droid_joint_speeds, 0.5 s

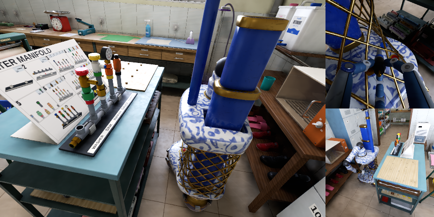R joints 16 108 -7 98 47 34 -92, 84 25 372, -61 49 -62, 78 49 -39, 24, tips 0 -21 145, 17 9 146, -17 10 146. Torso joints 413. Base. Camera -754 225 1235, 81 9 -58, 16 -99 6

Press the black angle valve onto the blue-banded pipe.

[0.08, 0.10, -0.03, -0.14, -0.02, 0.16, 0.05, 0.93, 0.000, 0.000, 0.000, 0.000, 0.000, 0.000, 0.000, 0.000, 0.000, 0.000, 0.000, 0.000, 0.000]
